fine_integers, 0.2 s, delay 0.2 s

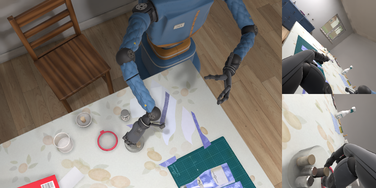R 634 -599 63, -34 -37 -87, 60 -79 10, 10, tips 17 27 123, 25 62 125, 6 44 69, -13 41 61. L 632 -123 203, -4 -100 0, -100 4 0, 96, tips 17 21 117, 30 -111 121, 6 -116 119, -19 -116 116. Camera 1107 -733 1640, -39 17 -91, 45 90 -2
63387,-59861,6279,26767,8638,-6599,951,1682,2702,12341,2487,6231,12546,560,4376,6893,-1332,4126,6101,63171,-12327,20297,11811,-12287,11822,9600,1736,2130,11681,2961,-11116,12128,560,-11576,11935,-1889,-11570,11593

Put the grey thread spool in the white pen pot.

63053,-60852,12227,26721,8597,-6553,0,1746,3239,12263,2487,5723,12409,560,4372,6932,-1321,4151,6103,63173,-12326,20300,11810,-12288,11824,9600,1694,2237,11622,3028,-11508,11811,560,-11580,11929,-1853,-11591,11585
